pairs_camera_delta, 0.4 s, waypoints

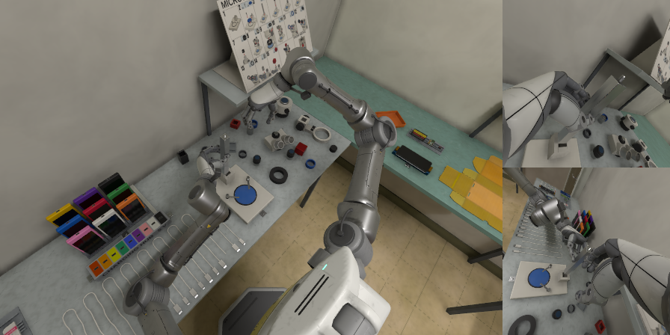R 30 -155 878, -6 56 83, -96 19 -20, 50, tips 13 17 134, 26 84 135, 7 84 135, -11 43 71. L -104 -53 949, 59 -36 73, 75 58 -32, 19, tips 16 -34 134, 26 -69 135, 8 -69 135, -11 -47 60. Base. Camera 995, 7 -55 -83

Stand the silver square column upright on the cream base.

R: position x=+1 y=+1 z=+0 rotation rx=+0.1 ry=+0.1 rz=+0.0 grip=-1 thumb thumb_x=+0 thumb_y=+0 thumb_z=+0 index index_x=+0 index_y=+0 index_z=+0 middle middle_x=+0 middle_y=+0 middle_z=+0 ring ring_x=+0 ring_y=+0 ring_z=+0 | L: position x=+4 y=+0 z=+7 rotation rx=+1.1 ry=+1.0 rz=-0.4 grip=-14 thumb thumb_x=+6 thumb_y=-37 thumb_z=-18 index index_x=-3 index_y=+20 index_z=-7 middle middle_x=-2 middle_y=+20 middle_z=-10 ring ring_x=+0 ring_y=+1 ring_z=+0 | base forward=+0 left=+0 turn_left=+0.0
